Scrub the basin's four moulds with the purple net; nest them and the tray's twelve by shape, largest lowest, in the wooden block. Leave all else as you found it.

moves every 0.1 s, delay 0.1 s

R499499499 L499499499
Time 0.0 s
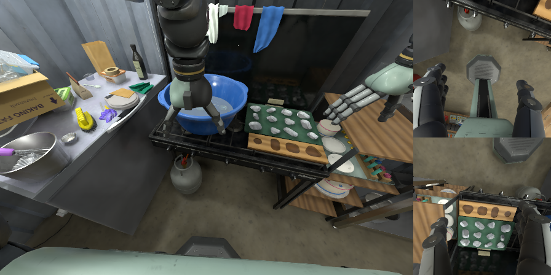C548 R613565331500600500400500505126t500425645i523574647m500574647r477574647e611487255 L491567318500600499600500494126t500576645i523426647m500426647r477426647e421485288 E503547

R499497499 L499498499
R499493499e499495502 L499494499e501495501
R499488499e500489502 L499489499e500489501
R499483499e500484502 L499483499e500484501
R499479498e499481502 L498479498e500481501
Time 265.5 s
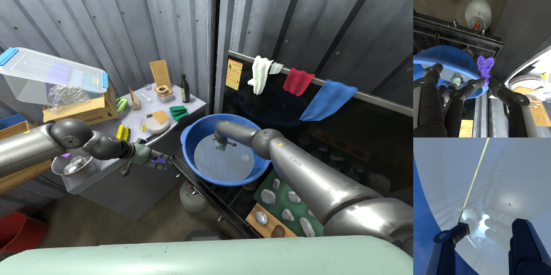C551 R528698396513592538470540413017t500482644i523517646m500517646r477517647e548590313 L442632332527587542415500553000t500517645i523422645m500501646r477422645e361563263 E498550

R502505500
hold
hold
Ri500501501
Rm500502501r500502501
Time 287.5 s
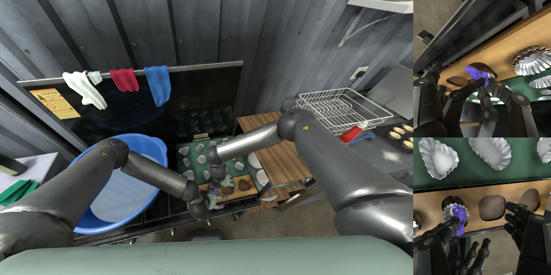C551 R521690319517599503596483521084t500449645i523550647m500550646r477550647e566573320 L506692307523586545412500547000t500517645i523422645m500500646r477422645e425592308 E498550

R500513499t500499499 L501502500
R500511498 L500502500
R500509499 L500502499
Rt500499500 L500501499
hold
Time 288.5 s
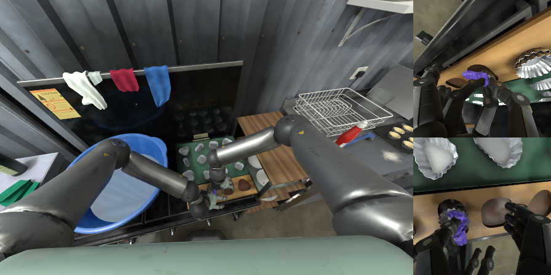C551 R520696319515599503597484521083t500449645i523550647m500550646r477550647e565577319 L507694308523586545412500547000t500517645i523422645m500500646r477422645e426592308 E498550

hold
hold
Rt500495500
hold
hold
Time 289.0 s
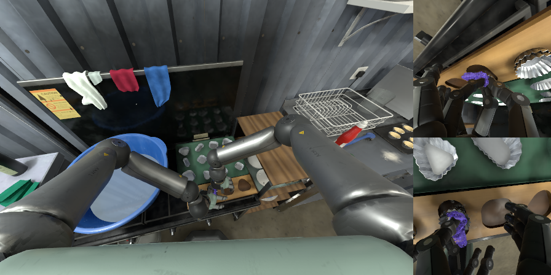C551 R520696319515599504597485520085t500448645i523550647m500550646r477550647e565577319 L506694308523586545412500547000t500517645i523422645m500500646r477422645e426592308 E498550

hold
R494502496 L494499498
R488501495 L489499497
R489501496 L491499498
R497502498 L498499499
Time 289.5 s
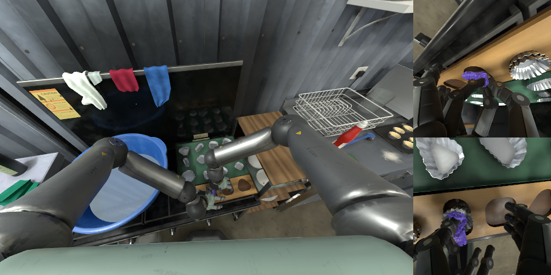C551 R517695318516599504597484521085t500448645i523550647m500550646r477550647e562577319 L503694307523586545412500547000t500517645i523422645m500500646r477422645e424591308 E498550

R513502501 L512499502
R525502503 L522500504
R522502503 L517500503e512506499
R509502500t500501500 L505499500e505500501
R489502497t500505501 L489499498e493494502
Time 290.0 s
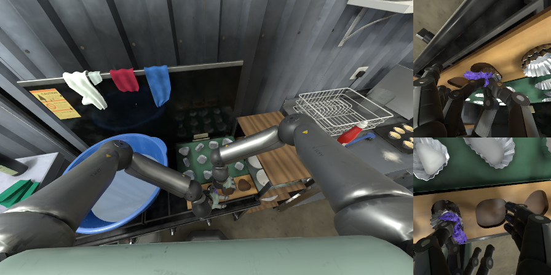C551 R523695319515599504597484520092t500441644i523550647m500550646r477550647e567576319 L509694308523586545412500547000t500517645i523422645m500500646r477422645e427593307 E498550

R476502494t500506501 L478499495e486490502
R480502494t500505501 L482499496e489492502
R494502497 L495500498e497498501
R514502501 L512500502e508505499
R527502504 L523499504e514509498
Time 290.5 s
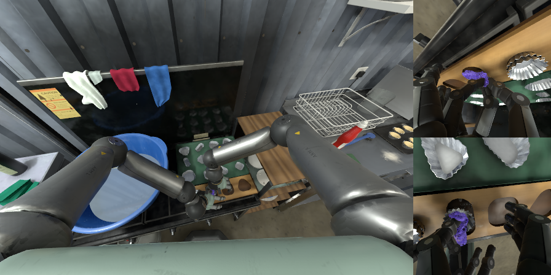C551 R518695318516599504597484521083t500450645i523550647m500550646r477550647e563577319 L504693307524586545412500547000t500517645i523422645m500500646r477422645e425591308 E498550

R522502503t500499500 L518499502e511507498
R508502500 L504500500e503502499
R490502497t500503500 L488500497e492494502
R477502494t500505500 L478499495e486490502
R480502494t500503500 L483499496e489492502
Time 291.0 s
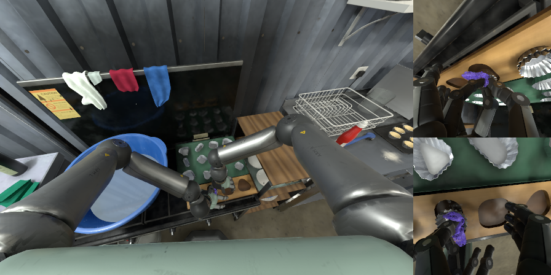C551 R520695319516599504597484520085t500448645i523550647m500550646r477550647e566577319 L506694308523586545412500547000t500517645i523422645m500500646r477422645e426593308 E498550

R494502497 L495499498e497497501
R514502501t500499501 L511499502e507505499
R527502504t500498501 L522500504e514509498
R522501503t500498501 L518500503e511507498
R510502501 L505499500e503502499
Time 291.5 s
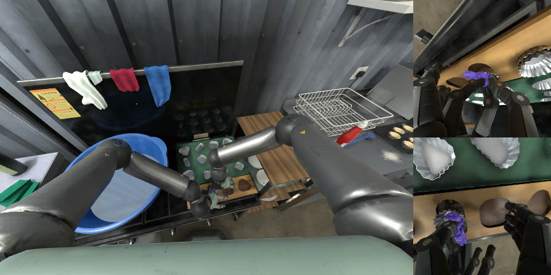C551 R523695319516599504597484520086t500446645i523550647m500550646r477550647e566577319 L509694308523586545412500547000t500517645i523422645m500500646r477422645e427593308 E498550

R490502497 L488499497e493495501
R477502494t500505500 L478500495500500500500e486490503
R481502494t500504500 L483499496e490492502
R495502497 L496499498
R514502501 L512500502
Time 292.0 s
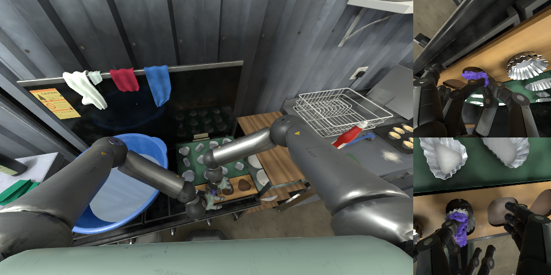C551 R517695318516599504596484521082t500451645i523550647m500550646r477550647e562578319 L504693307523586545412500547000t500517645i523422645m500500646r477422645e425591308 E498550

R527502504t500498500 L522500504
R522502503t500498500 L517499503
R508502500t500500501 L505499500
R490502497 L488499497
R477501494t500505501 L478500495
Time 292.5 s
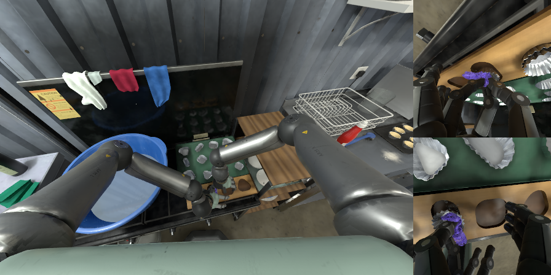C551 R521695319515599504597484520086t500447645i523550647m500550646r477550647e566577319 L507693308523587544412500547000t500517645i523422645m500500646r477422645e426593307 E498550

R481502494t500503501 L483500496
R494502497 L495499498
R514502501t500498500 L512499502e509503500
R527502504 L522500504e516507499
R523502503t500498500 L518499503e512506499
